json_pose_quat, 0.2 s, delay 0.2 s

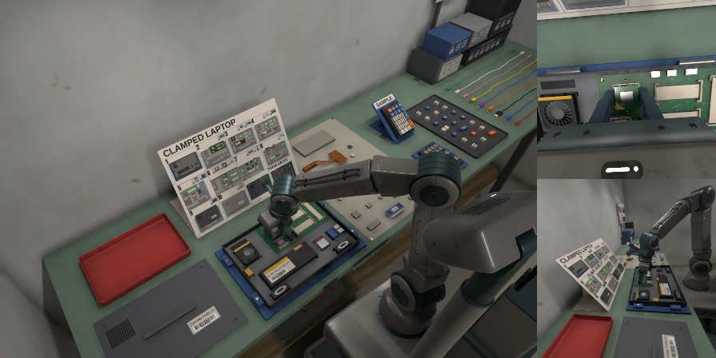R 436 218 42, 25 0 -97, 7 -100 1, 42. Base. Camera -131 597 986, 58 -37 -73, -56 -83 -2
{"arm": {"position": [0.436, 0.218, 0.042], "rotation": [0.003, 0.991, 0.034, 0.127], "gripper": 0.042}, "base": [0.000, 0.000, 0.000]}

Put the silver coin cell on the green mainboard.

{"arm": {"position": [0.450, 0.178, 0.079], "rotation": [0.004, 0.993, 0.015, 0.117]}}
